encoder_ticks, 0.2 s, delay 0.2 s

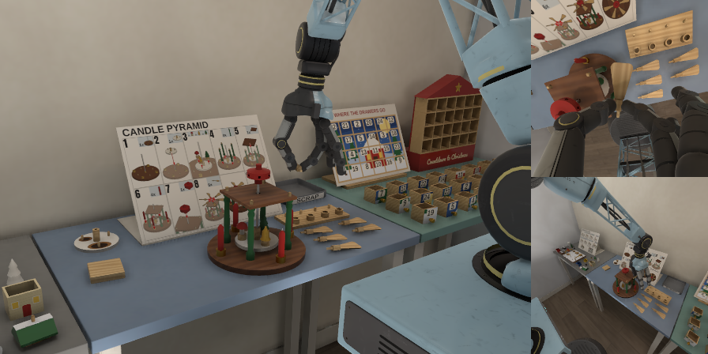R joints 0 27 -15 107 16 46 86, 688 -108 213, 6 8 -100, -34 -94 -9, 7, tips 0 -17 175, 30 94 176, 0 12 177, -30 98 176. Torso joints 454. Camera -199 604 534, 78 -54 -30, -56 -83 3
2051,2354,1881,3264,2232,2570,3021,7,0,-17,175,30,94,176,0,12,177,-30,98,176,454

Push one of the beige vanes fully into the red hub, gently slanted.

2062,2374,1996,3150,2202,2687,2754,0,0,-5,170,30,94,176,0,-7,169,-30,97,176,454
